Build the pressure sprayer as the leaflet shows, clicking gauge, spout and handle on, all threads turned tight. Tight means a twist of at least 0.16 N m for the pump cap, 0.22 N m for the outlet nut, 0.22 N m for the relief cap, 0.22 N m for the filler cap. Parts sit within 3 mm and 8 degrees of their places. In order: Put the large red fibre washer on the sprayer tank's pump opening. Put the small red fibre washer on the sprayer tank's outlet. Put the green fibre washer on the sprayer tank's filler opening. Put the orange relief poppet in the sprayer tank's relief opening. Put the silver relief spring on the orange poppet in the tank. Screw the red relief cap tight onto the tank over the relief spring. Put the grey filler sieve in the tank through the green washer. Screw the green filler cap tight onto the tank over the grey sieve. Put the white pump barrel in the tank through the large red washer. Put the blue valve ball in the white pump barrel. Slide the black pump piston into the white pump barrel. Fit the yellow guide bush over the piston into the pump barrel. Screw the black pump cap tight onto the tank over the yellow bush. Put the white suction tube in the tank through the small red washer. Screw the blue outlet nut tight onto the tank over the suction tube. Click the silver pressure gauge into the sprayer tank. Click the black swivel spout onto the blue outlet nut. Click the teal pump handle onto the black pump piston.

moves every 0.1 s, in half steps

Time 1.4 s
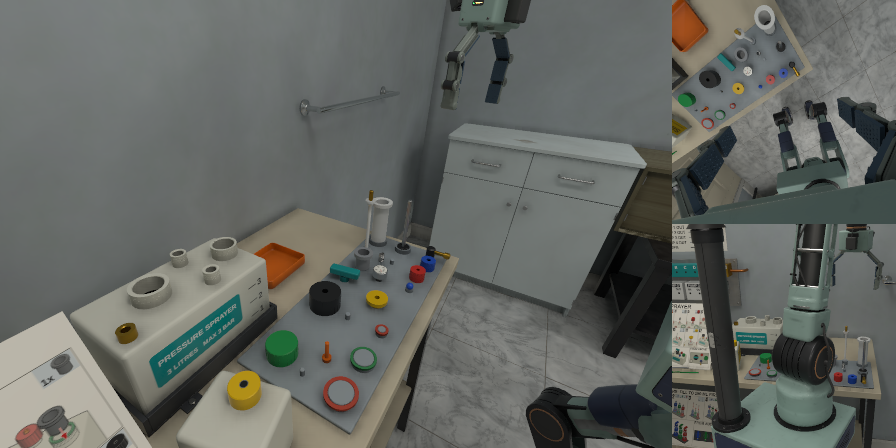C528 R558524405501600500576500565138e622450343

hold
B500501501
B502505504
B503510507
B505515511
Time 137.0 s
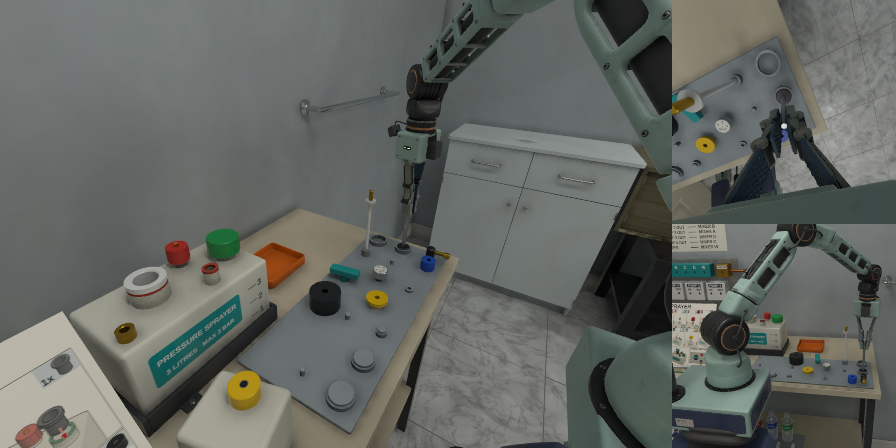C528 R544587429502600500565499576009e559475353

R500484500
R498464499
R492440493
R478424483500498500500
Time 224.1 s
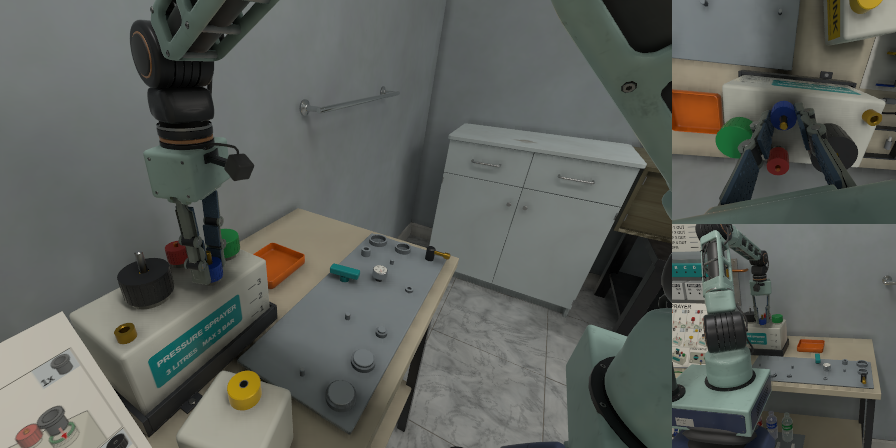C528 R450576351499600500478500402033e514474299

R501500498498532499500
R499500497500514500500
hold
hold
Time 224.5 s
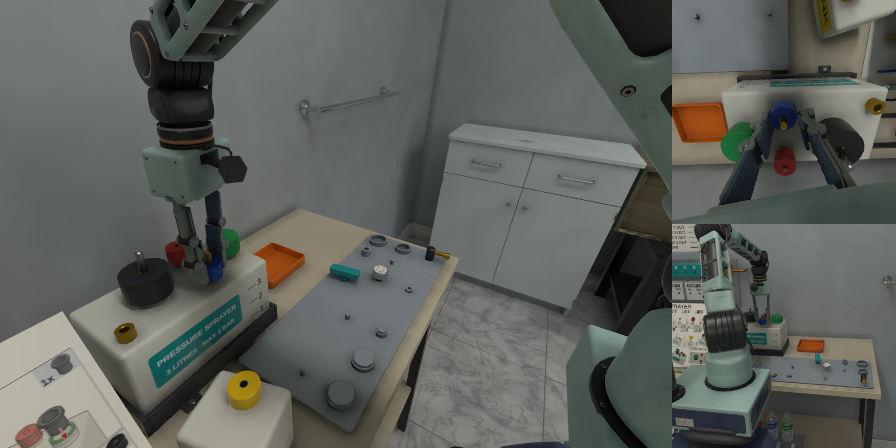C528 R450576351500600500469500405033e514474298

R499500497498526499500
R499500497498544499500
R499500497498534499500
hold
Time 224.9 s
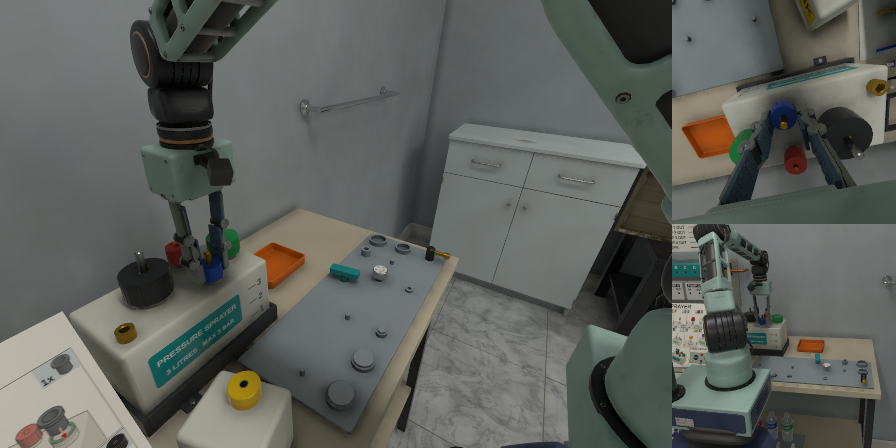C528 R449576351500600500450500413033e513475297

hold
R499500496500520500500e494506486
R501502496498540499500e477524461
R499500496497534501500e472532455
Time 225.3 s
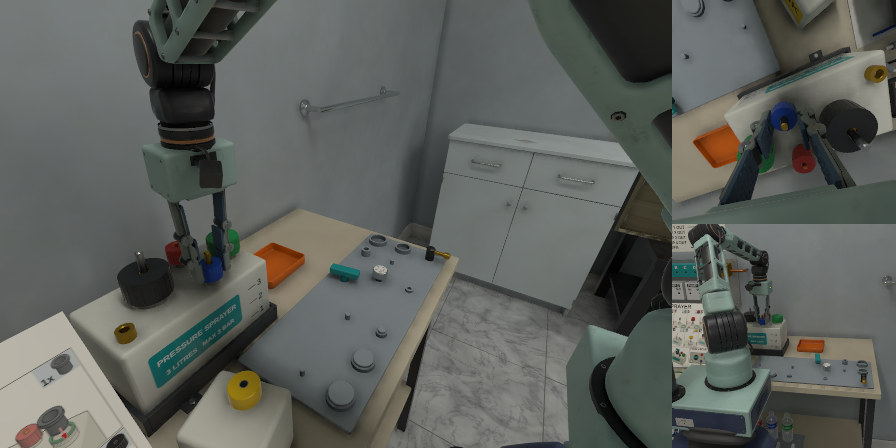C528 R450576351500600500436500423033e510478293

R497500497500514500500
hold
hold
R497500497499502502512
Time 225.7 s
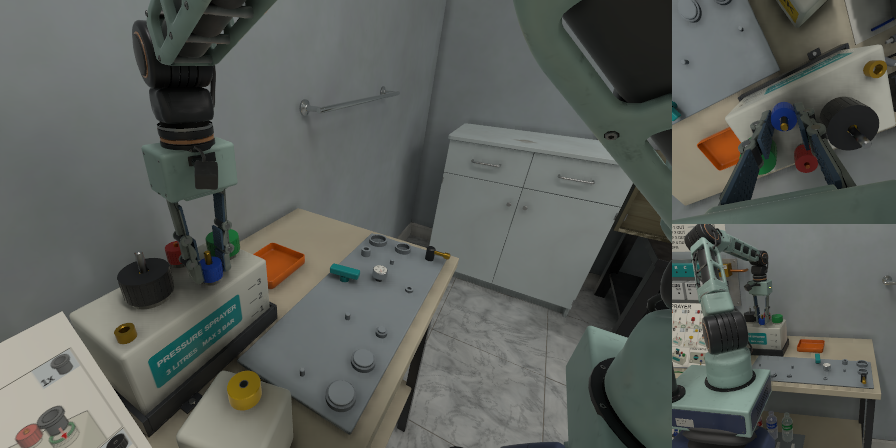C528 R450576351500600500434500425032e509480290

hold
hold
hold
hold
hold
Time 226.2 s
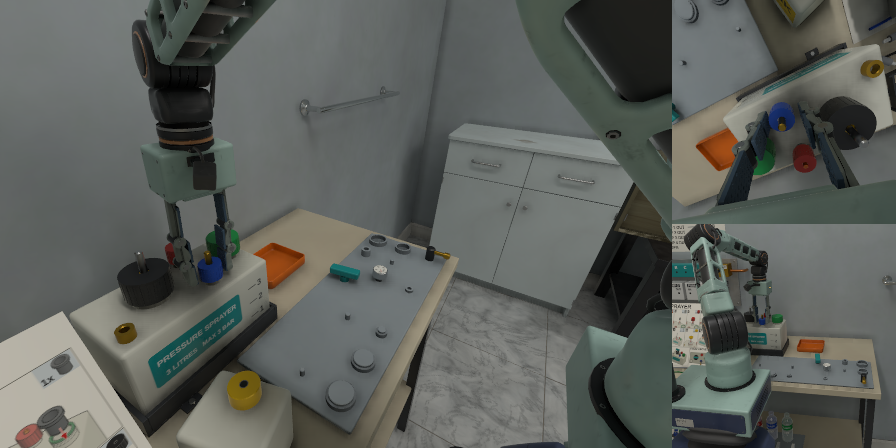C528 R450576350499600500433500426045e509480290

R500498500
R500484500
R500468500e502496494
R500454500e503496490
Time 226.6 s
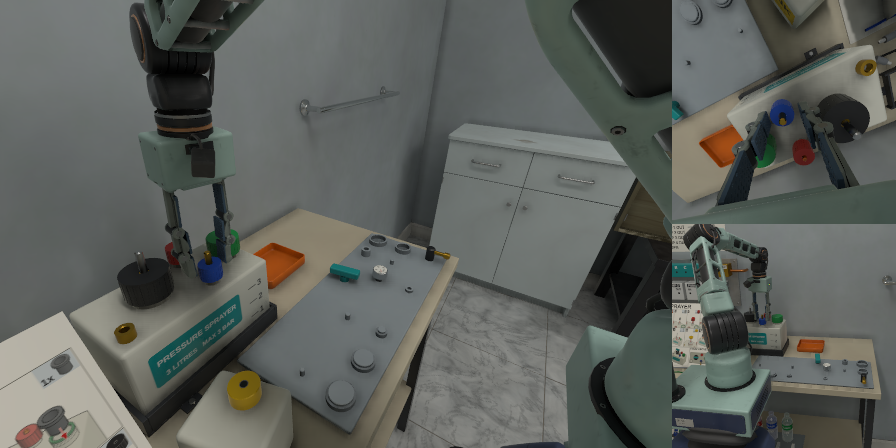C528 R450571350499600500433499426045e509479289

R504448501501498498500e506494494
R522452516501484498500e515482505
R541462528500466500500e527470515
R564488542500448500500
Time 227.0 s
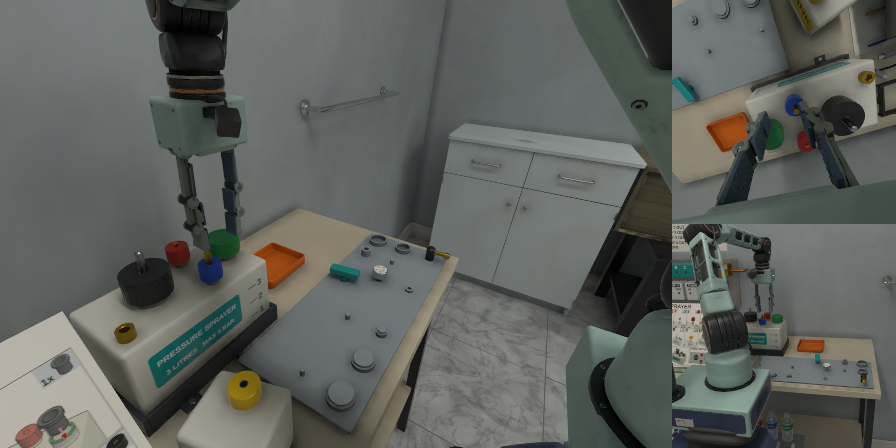C528 R456562355499600500448500415045e513475289

R580518551500436500506
R585538555500432500500
R589546558500428500500
R585550555500430500500
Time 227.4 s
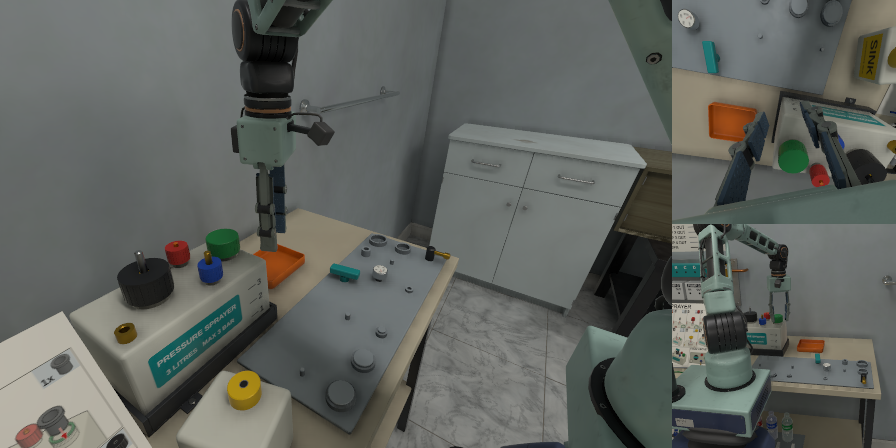C528 R475571367500600499498499400051e521468298

R587554555501430498500
R587554555502428501500
R585552555502428501500
R585552555502430501500
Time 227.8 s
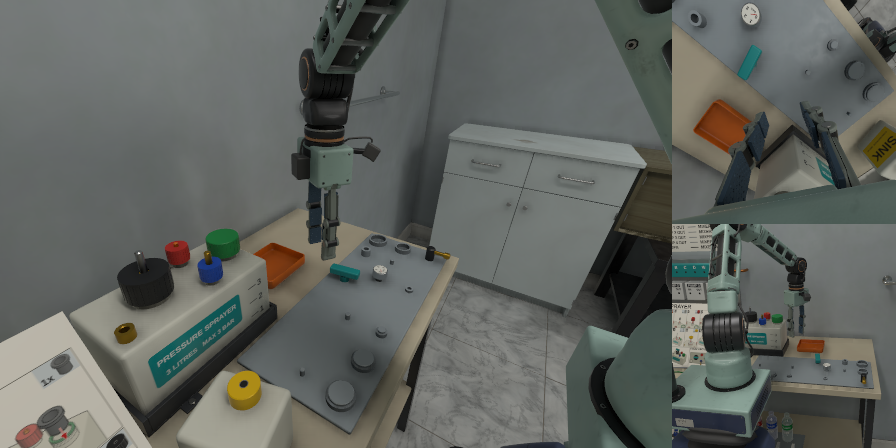C528 R494583379500600499550499413051e526467310

R585554555503430499500
R589554556501428498500
R587554555500430500500
R582552551502434501500
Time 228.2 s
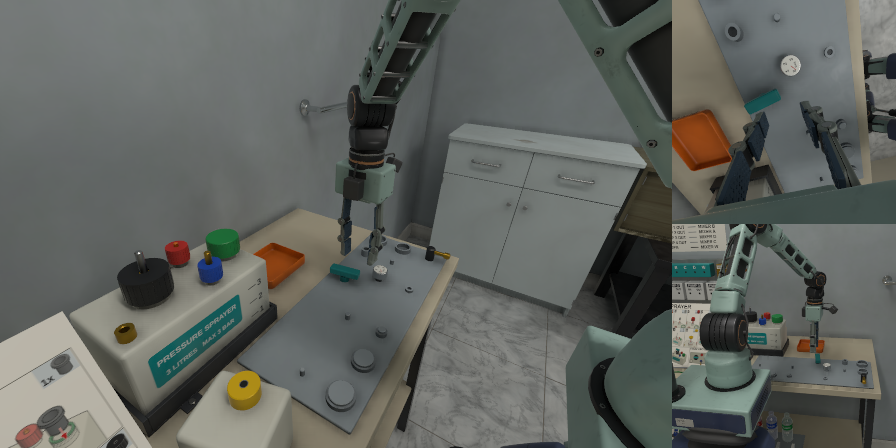C528 R514595391501600498587499451051e531468324

R575546547502438501500
R556534535500454500500
R537520522501470498500
R515508511503486499500
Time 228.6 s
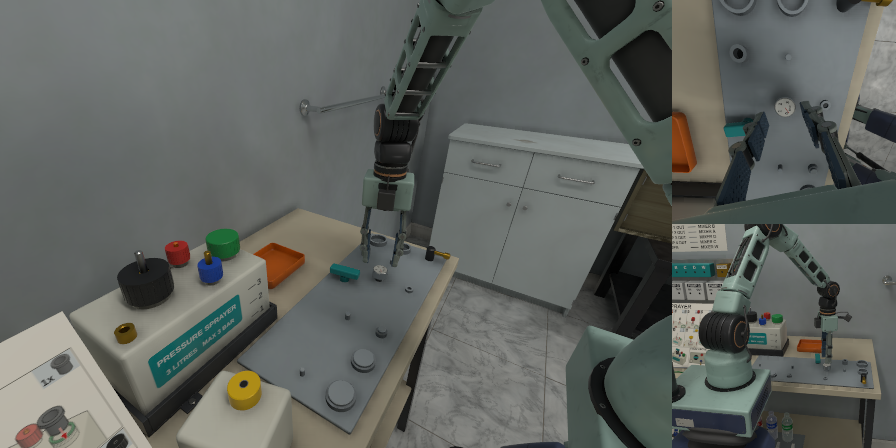C528 R524602398501600499598498480051e536471335

R503502503
R500500500500500500500
hold
R500502500
R500508500
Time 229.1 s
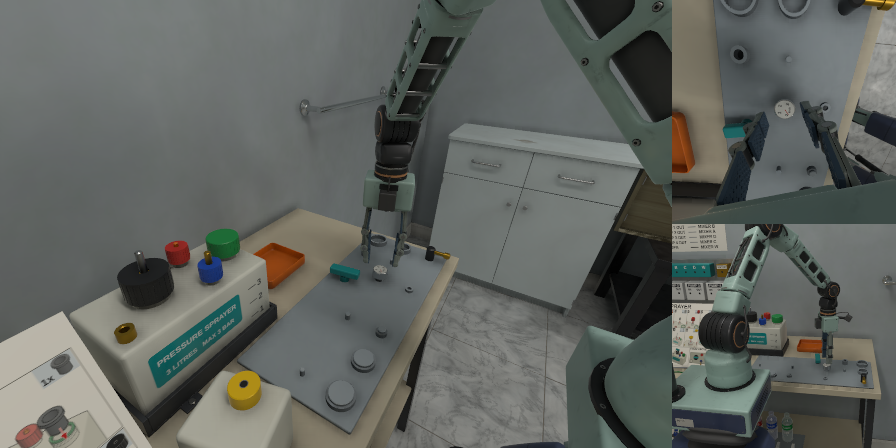C528 R525602398501600499598499481051e536471335

R502516501
R502526501
R500532500
R500530500
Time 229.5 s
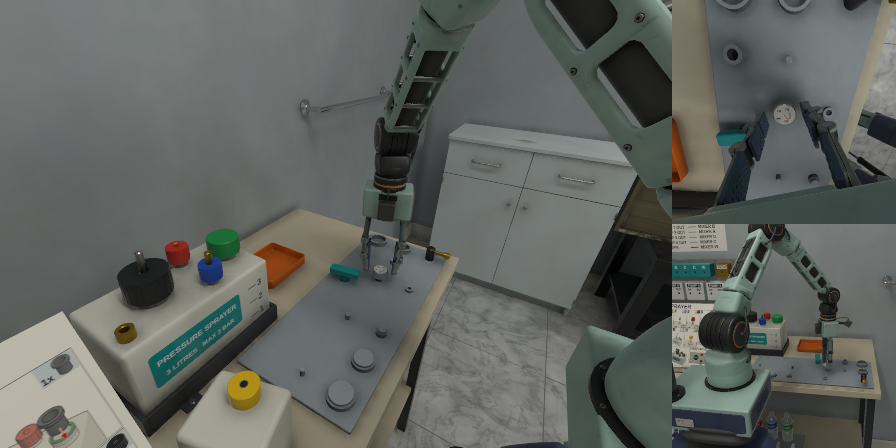C528 R525608398501600499598498481051e535474338

R500524500
R500514500
hold
hold
R500500500500500500471
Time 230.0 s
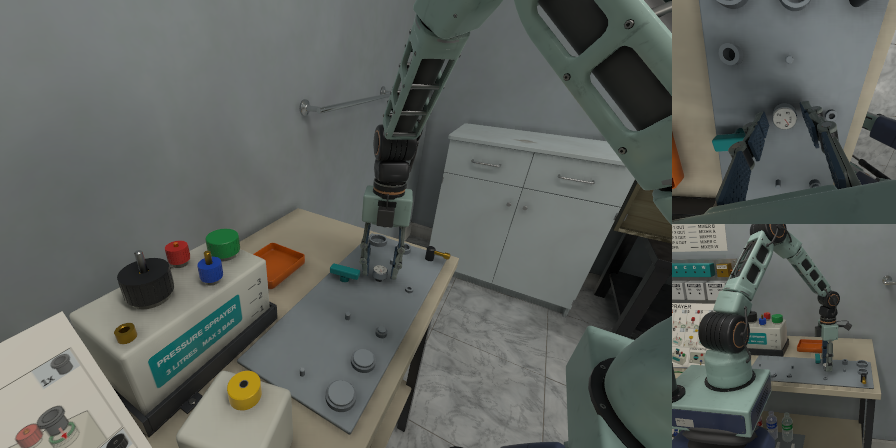C528 R525610398501600499598499481051e534475339

hold
hold
hold
hold
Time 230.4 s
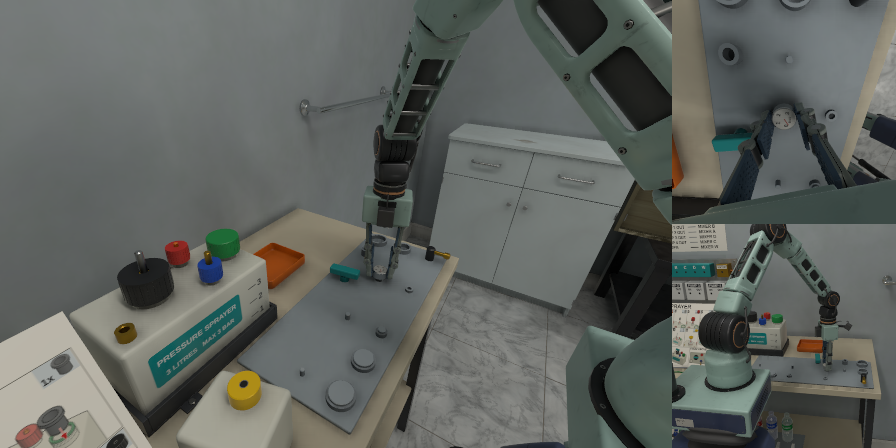C528 R525611398501600499598498481033e534476339

hold
hold
hold
R500482500
R495464496
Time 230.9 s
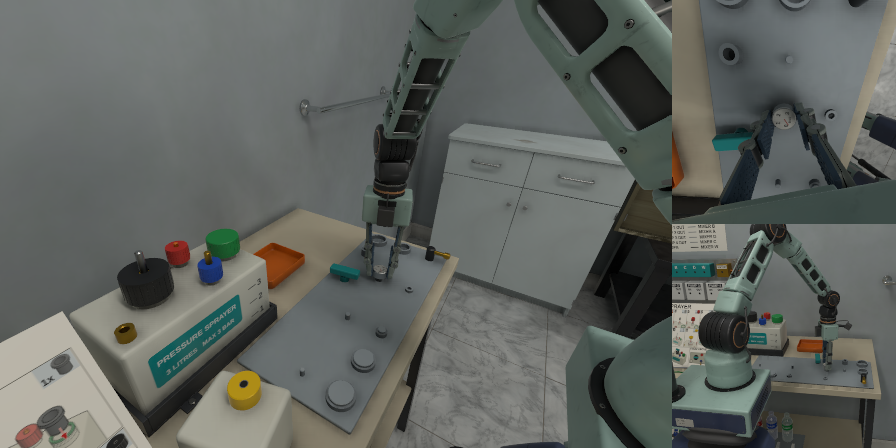C528 R525609398501600499598498481033e534475338

R476448478
R453440458
R433438441
R418442434
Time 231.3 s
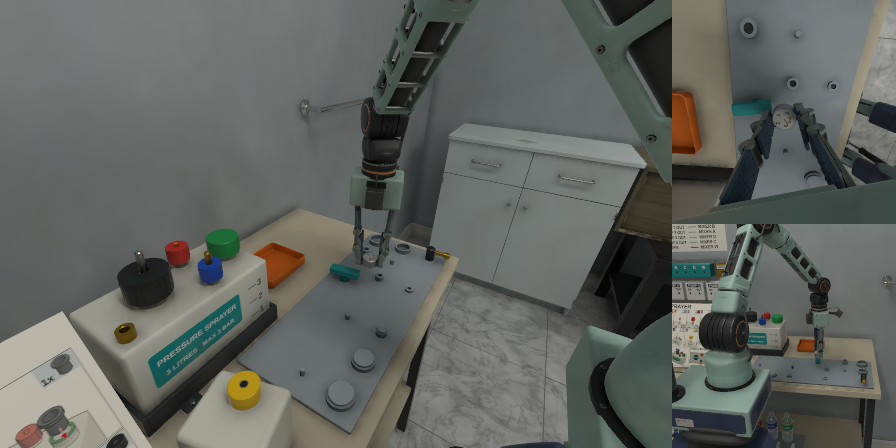C528 R515596390501600499598499481033e534467327

R416448429
R414450428
R412452426
R414454428
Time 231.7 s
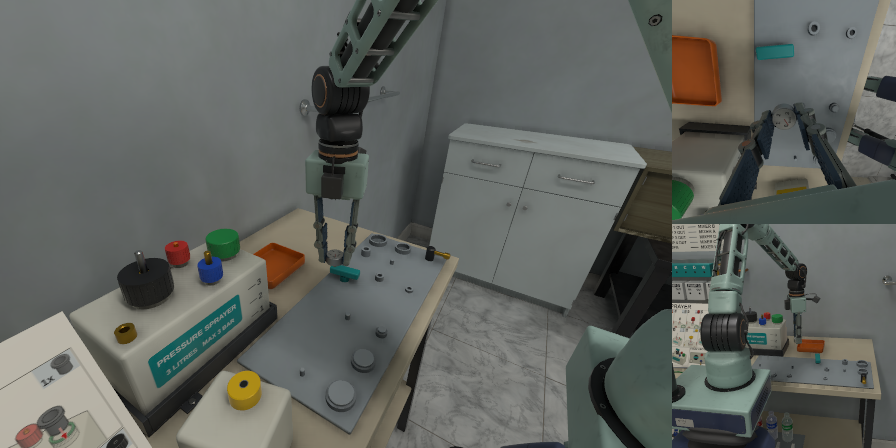C528 R498586376502600500598498481033e533463314

R412454428
R412452426e487496454
R412452426
R412454428
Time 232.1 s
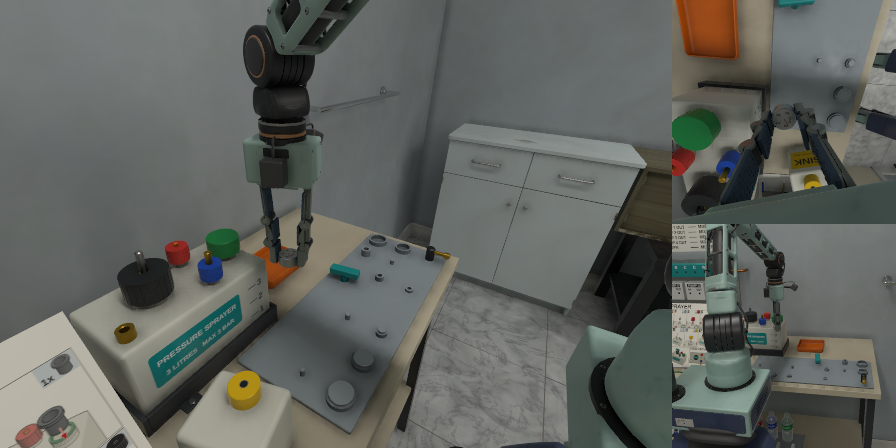C528 R477574358502600500598498481033e531462303

R412454428
R412454426
R412454426
R412460426499502502500
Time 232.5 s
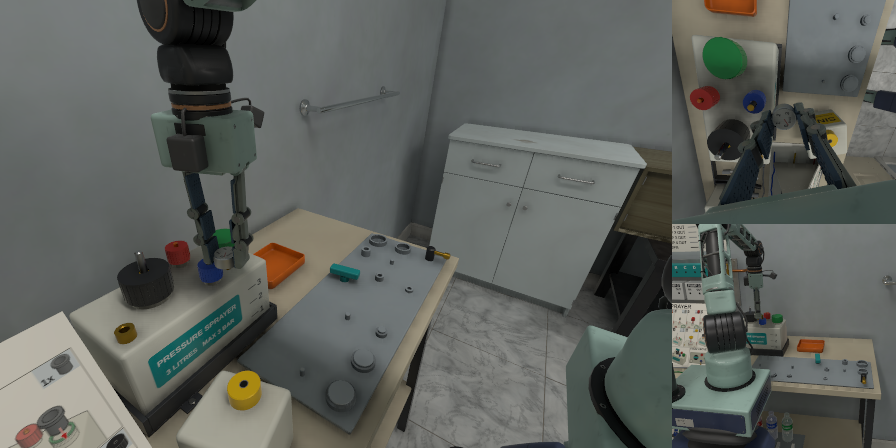C528 R457564341502600500598498480033e526464297

R411472425
R411484425500500500500
R420518435
R435550448
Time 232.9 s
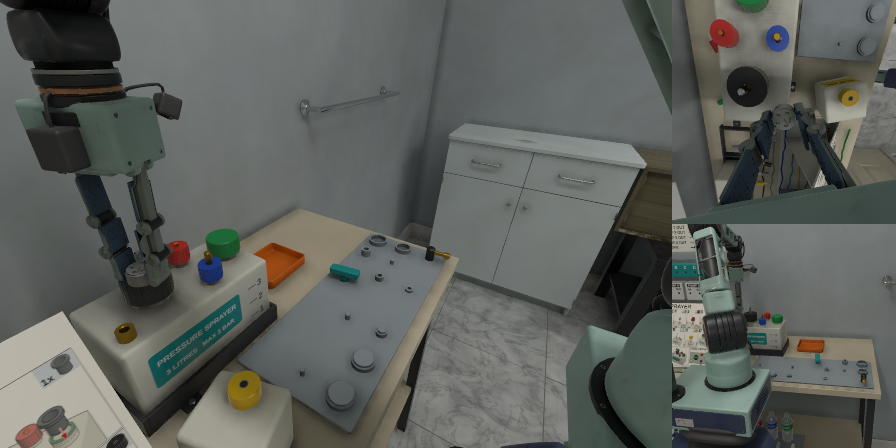C528 R438562325502600500598498480033e516472292

R461554471
R486540491
R498522499
hold
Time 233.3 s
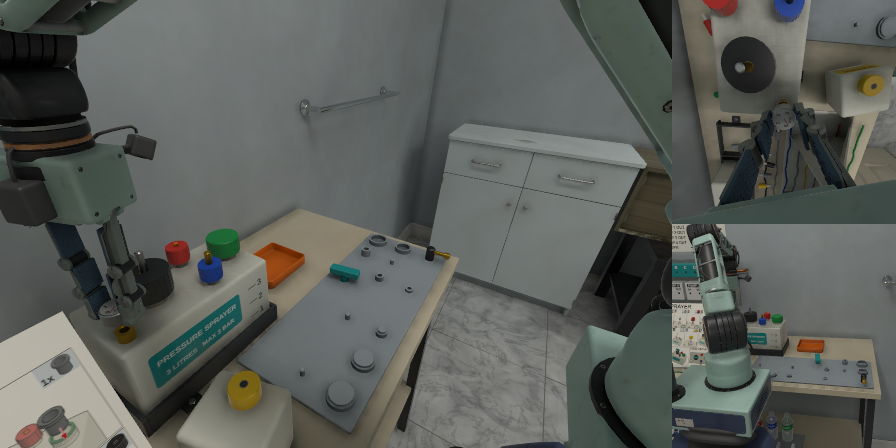C528 R433571321501600500598499480033e511477291

hold
R502500501
hold
R499502502
R499506502
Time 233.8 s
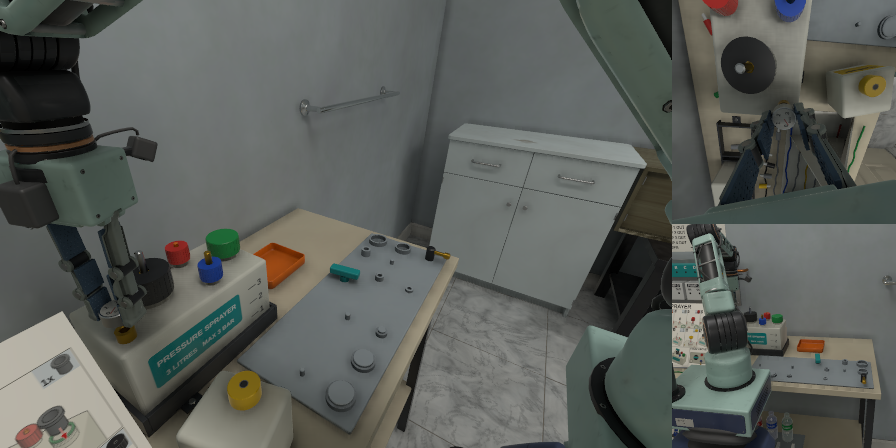C528 R433571321501600500598499480033e511477291

R499512502
R500516500
R500518500
R500516500
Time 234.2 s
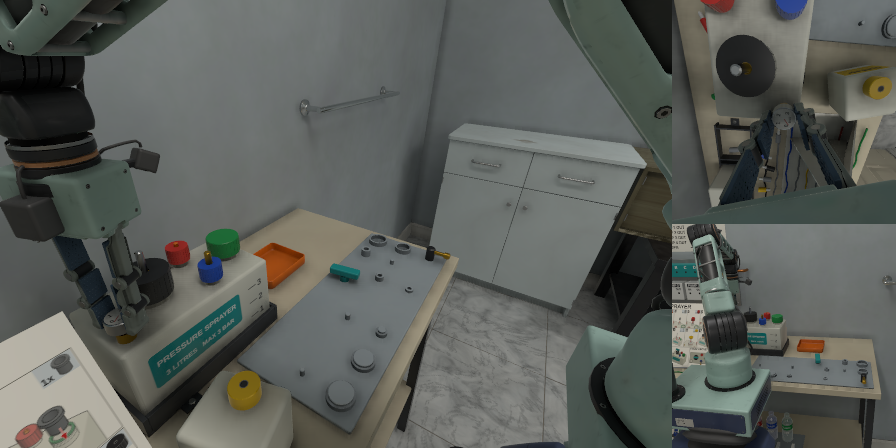C528 R433575321501600500598499480033e511478291

R500510500
hold
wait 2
R500506500
R500514500
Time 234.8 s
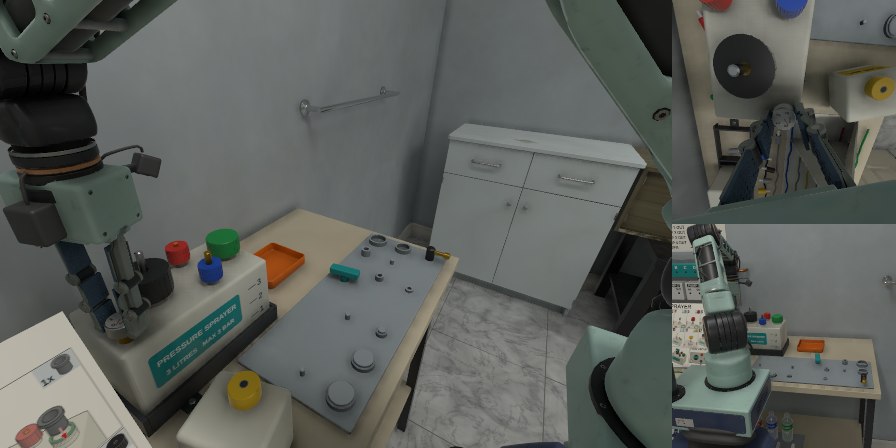C528 R433576321501600500598499480033e510478291

R500522500
R500528500
R500528500
hold
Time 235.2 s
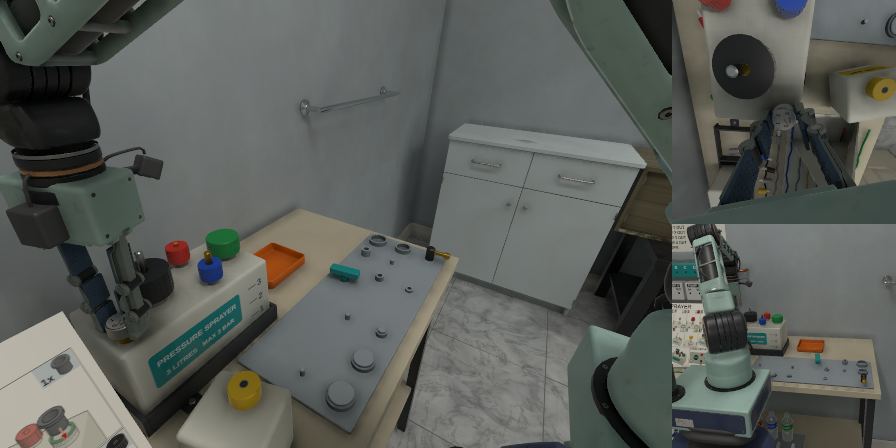C528 R433577322501600500598499480033e510478292

R500526500
hold
R500524500
R500516500
R500510500
R500502500
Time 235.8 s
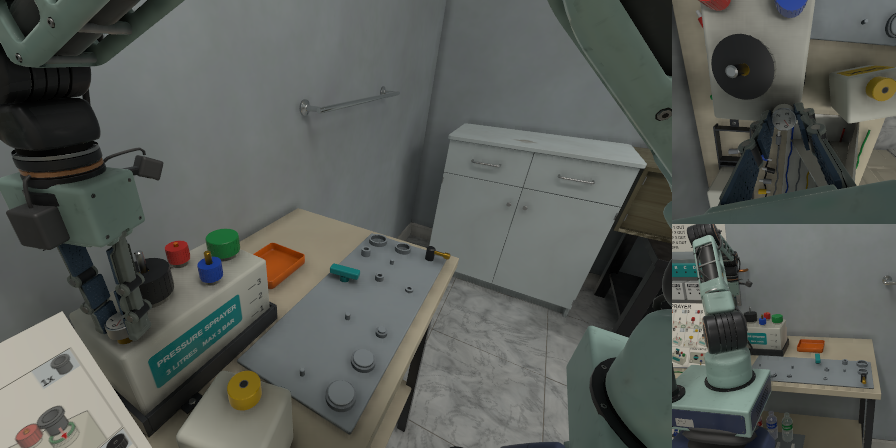C528 R433577322501600500598499480033e510478291

R500496500
R500494500
hold
hold
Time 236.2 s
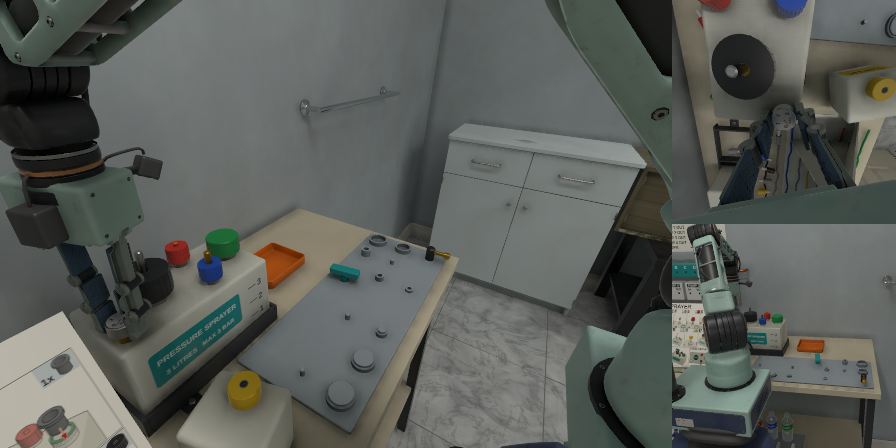C528 R433577322501600500598499480033e510478292

R500496500500500500511
hold
R500496500
hold
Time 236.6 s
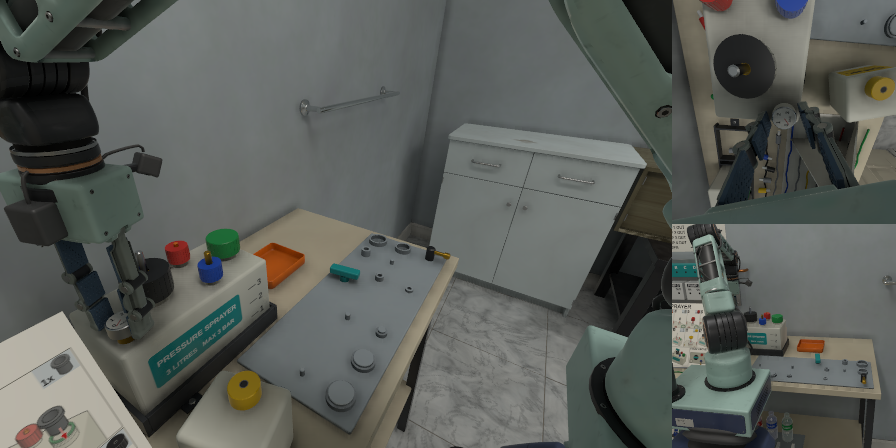C528 R433576322501600500598499480044e511478292

hold
hold
R500486500
R503468503
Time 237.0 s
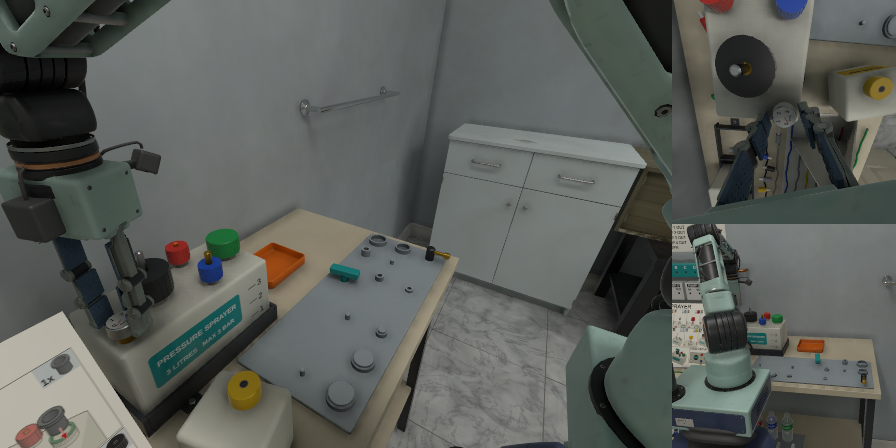C528 R433574322501600500598499480044e511477292

R517452512500496500500
R536448526500490500500
R562460549500482500500
R584482567500476500494
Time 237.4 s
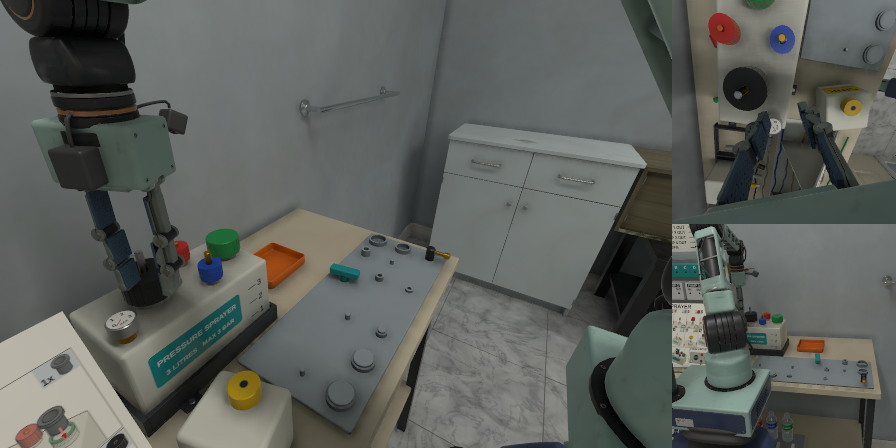C528 R443565330501600500599499490044e518470294

R593502572500474500500
R594510572499474497500
R594516572501474498500e539476523
R594520574501474498500
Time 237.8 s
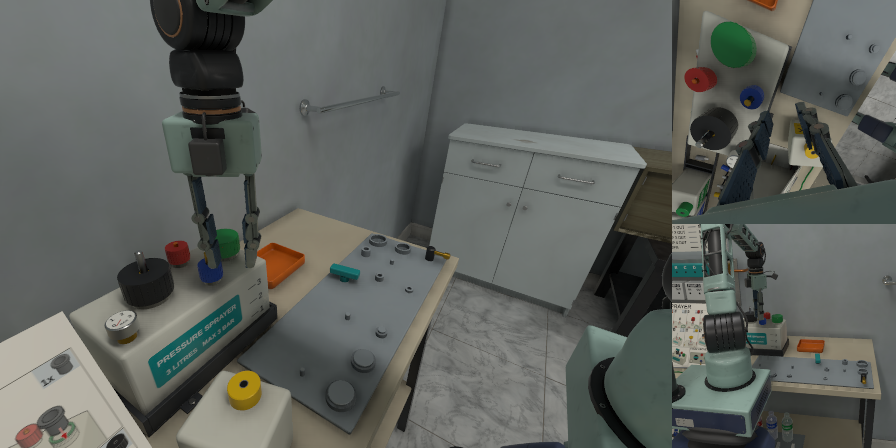C528 R464567346501600500599499510038e529462300

R594520572501474498500
R592520574501474498500
R592522574500474500500
R592520574500474500500
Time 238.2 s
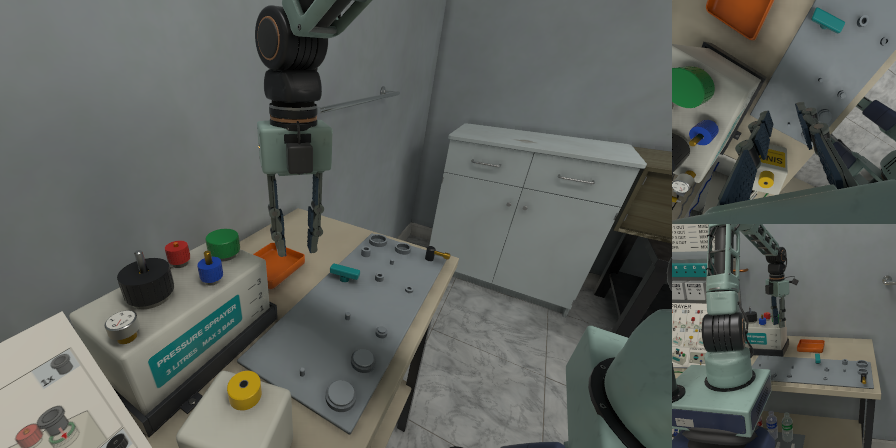C528 R482571360501600499596500528038e537459306

R593520572503474499500
R594520572503474499500
R593520572501474498500
R594522574501474498500
